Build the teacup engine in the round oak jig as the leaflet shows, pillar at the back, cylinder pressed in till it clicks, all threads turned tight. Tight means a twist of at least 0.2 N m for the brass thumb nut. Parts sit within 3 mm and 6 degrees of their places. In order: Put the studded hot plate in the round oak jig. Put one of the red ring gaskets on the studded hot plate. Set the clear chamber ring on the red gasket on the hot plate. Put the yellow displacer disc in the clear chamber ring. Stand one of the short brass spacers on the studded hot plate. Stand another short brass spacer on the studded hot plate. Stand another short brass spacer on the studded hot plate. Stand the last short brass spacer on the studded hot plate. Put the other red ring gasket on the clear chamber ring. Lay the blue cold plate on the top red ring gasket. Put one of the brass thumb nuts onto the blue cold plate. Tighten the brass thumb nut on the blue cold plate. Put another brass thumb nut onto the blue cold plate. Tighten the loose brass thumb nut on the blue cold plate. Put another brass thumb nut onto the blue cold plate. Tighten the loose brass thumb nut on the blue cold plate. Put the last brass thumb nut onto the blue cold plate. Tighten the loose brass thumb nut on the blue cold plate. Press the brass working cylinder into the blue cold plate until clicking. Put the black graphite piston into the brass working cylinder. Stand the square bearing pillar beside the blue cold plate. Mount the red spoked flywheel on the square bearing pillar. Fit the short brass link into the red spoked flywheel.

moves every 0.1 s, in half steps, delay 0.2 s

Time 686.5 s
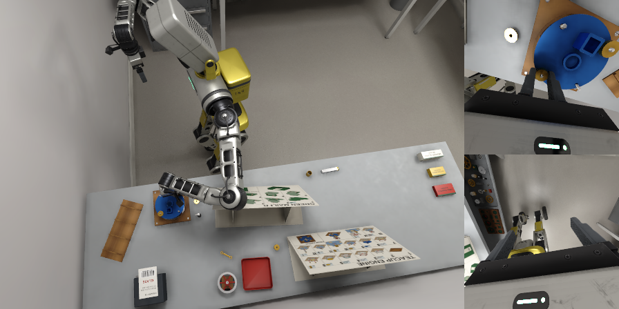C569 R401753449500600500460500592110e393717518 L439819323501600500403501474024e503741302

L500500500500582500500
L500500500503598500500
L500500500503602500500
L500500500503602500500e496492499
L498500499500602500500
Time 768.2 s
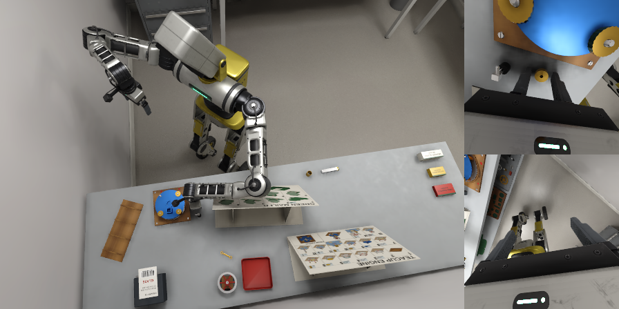C569 R404753403500600500420500560110e363717460 L460831317500600500478500598040e527748315

hold
hold
hold
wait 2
L498476499
L496448499500498500500
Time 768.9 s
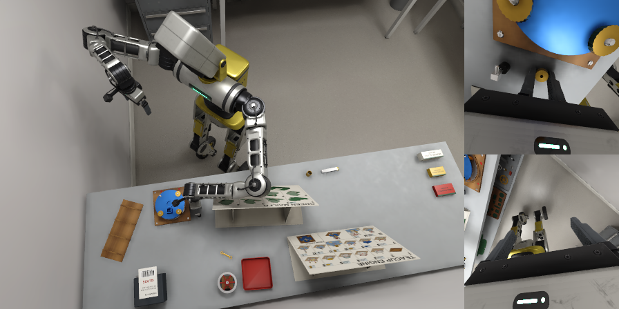C569 R404753403500600500420500560110e363717460 L461831317500600500478500598024e527748315

L480428500500496500500e494464495
L460418503500494500500e474462495
L435420507500492500500e452466497
L417430508500492500500e424472501
L403448510500490500500
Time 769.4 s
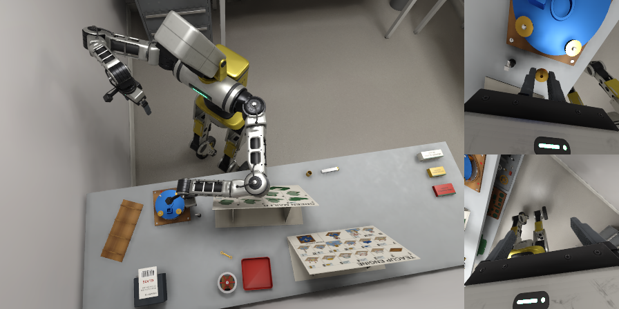C569 R404753403500600500420500560110e363717460 L452813317500600500474500597024e522740314

L393464510500490500500
L393482510500492500500
L397498511500492500500
L427520508499494502500
L460538503499496502500
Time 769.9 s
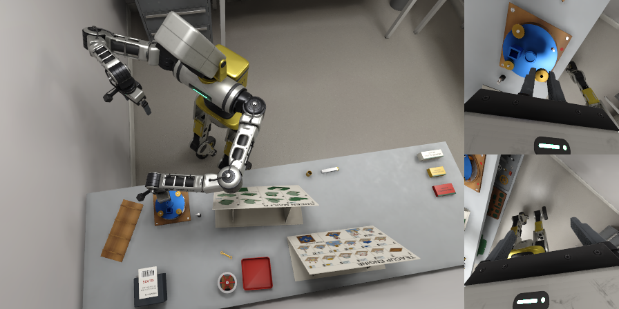C569 R404753403500600500420500560110e363717460 L424804320501600501466499594024e495739320

L484542498499496502500
L496536499e494512505
L500520500
hold
hold
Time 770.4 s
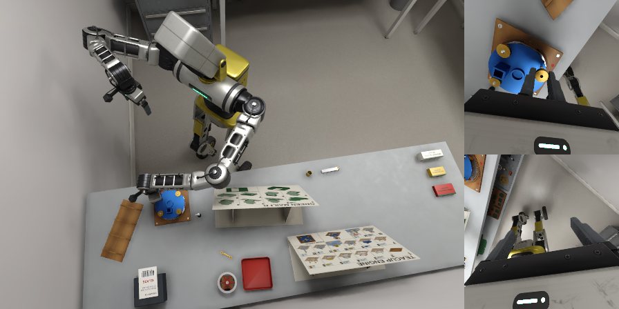C569 R404753403500600500420500560110e363717460 L419813321500600500463500593024e489743323

hold
hold
L500500500
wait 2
L500502500
L502504501
L502504501
L500504500
L500506500
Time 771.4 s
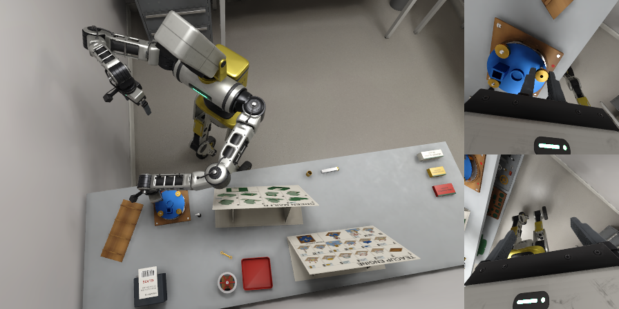C569 R404753403500600500420500560110e363717460 L419814321500600500463500593024e489743323

L500508500
L500508500
L500508500
L500510500
L500510500
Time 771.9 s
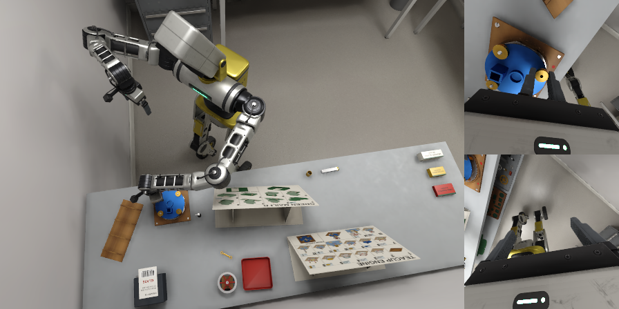C569 R404753403500600500420500560110e363717460 L419816321500600500463500593024e489745323

L500510500
L500510500
L500510500
L500508500
L500500500
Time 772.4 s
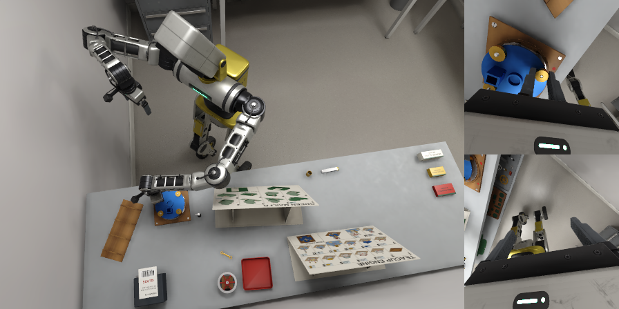C569 R404753403500600500420500560110e363717460 L419819321500600500463500593024e489746324

hold
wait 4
L500500500502542501500
L500500500502588501500
L500500500502604501500
L500500500502604501500e503496500
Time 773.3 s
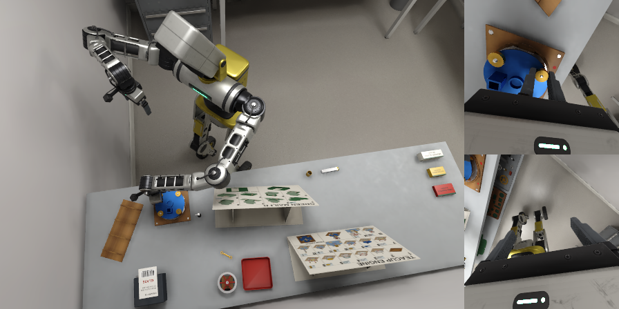C569 R404753403500600500420500560110e363717460 L419819321500600500505500600024e489747324

L500500500502604501500
L500500500500606500500
L500500500500606500500
L500500500500604500500e497496500
L500500500500604500500
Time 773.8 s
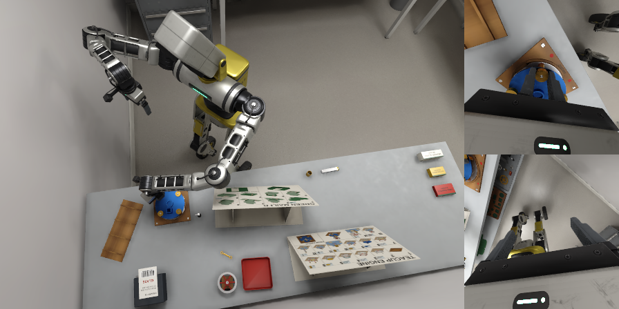C569 R404753403500600500420500560110e363717460 L419819321500600501586500550024e489747324

L500500500500606500500
L500500500500606503500e504496498
L500500500500606503500
L500500500500606500500
L500498500500604500500
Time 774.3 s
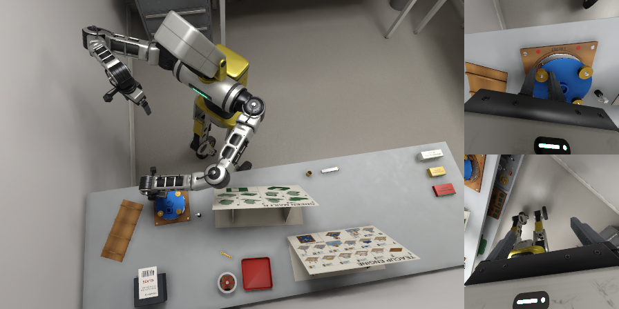C569 R404753403500600500420500560110e363717460 L419819321500600501589500454024e489746324

L500498500500604503500e500496497
L500498500500598503500
L500498500502562501500
hold
hold
